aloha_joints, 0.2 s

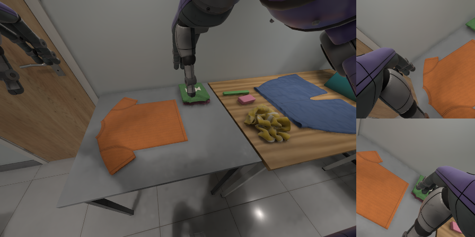R joints 131 36 -61 128 -98 112 -95, 413 -78 1156, 0 0 -100, 100 0 0, 96, tips 15 -12 123, 21 106 124, 4 106 125, -13 107 122. L joints 117 53 -42 122 78 -114 57, 448 208 1178, 0 0 -100, -100 0 0, 96, tips 15 12 123, 21 -106 124, 4 -106 125, -13 -107 122. Torso joints 403. Base. Head -11 47. Camera 174 -16 1283, 67 -13 -73, -20 -98 0
[2.045, 0.927, -0.739, 2.126, 1.366, -1.986, 0.993, 1.00, 0.015, 0.012, 0.123, 0.021, -0.106, 0.124, 0.004, -0.106, 0.125, -0.013, -0.107, 0.122, 2.280, 0.635, -1.070, 2.229, -1.718, 1.958, -1.664, 1.00, 0.015, -0.012, 0.123, 0.021, 0.106, 0.124, 0.004, 0.106, 0.125, -0.013, 0.107, 0.122, 0.403, 0.000, 0.000, 0.000, -0.200, 0.821]

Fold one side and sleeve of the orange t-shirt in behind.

[2.048, 0.930, -0.735, 2.132, 1.372, -1.990, 0.998, 1.00, 0.015, 0.012, 0.123, 0.021, -0.106, 0.124, 0.004, -0.106, 0.125, -0.013, -0.107, 0.122, 2.283, 0.634, -1.066, 2.234, -1.711, 1.962, -1.656, 1.00, 0.015, -0.012, 0.123, 0.021, 0.106, 0.124, 0.004, 0.106, 0.125, -0.013, 0.107, 0.122, 0.403, 0.043, -0.007, 0.005, -0.197, 0.821]
